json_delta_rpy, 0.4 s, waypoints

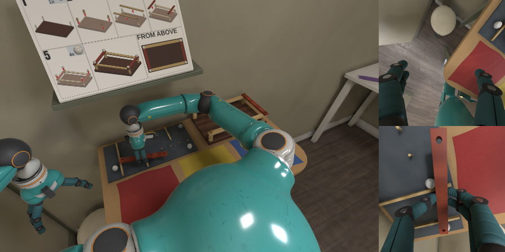R 469 54 57, -1 1 -100, -92 39 1, 17, tips 0 -17 145, 12 17 146, -12 17 147. L 332 329 184, 1 -1 -100, 34 -94 1, 126, tips 0 75 145, 12 -74 147, -12 -74 147. Base. Camera -74 147 719, 61 -38 -69, -55 -84 -3

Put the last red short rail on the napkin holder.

{"right": {"position": {"x": 12.4, "y": -104.2, "z": 12.1}, "rotation": {"roll": 0.1, "pitch": 2.0, "yaw": -26.8}, "grip": 0.01, "thumb": {"thumb_x": 0.0, "thumb_y": 15.5, "thumb_z": -6.0}, "index": {"index_x": 0.0, "index_y": -12.1, "index_z": -4.3}, "middle": {"middle_x": 0.0, "middle_y": -12.1, "middle_z": -4.4}}, "left": {"position": {"x": 0.0, "y": 0.1, "z": 0.0}}, "base": {"forward": 0.1, "left": 0.0, "turn_left": 0.0}}
